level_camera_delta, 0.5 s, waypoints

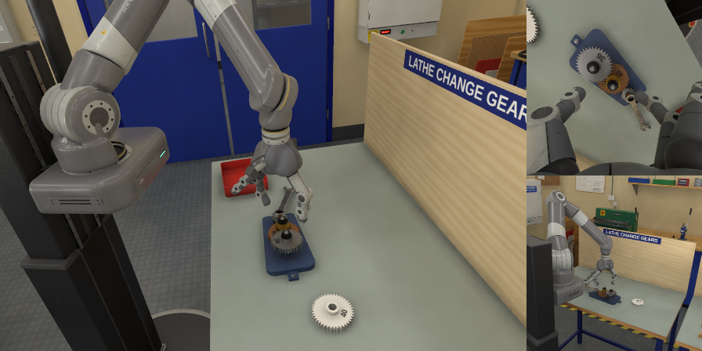R 0 500 697, 0 100 0, -76 0 65, 86, tips 0 -63 176, 30 125 157, 0 46 176, -30 124 157. Base. Camera 619, -4 51 86, 100 9 0

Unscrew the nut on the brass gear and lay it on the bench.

R500500500500500500462t500519492i500500500m500477483r500500500 B500500500
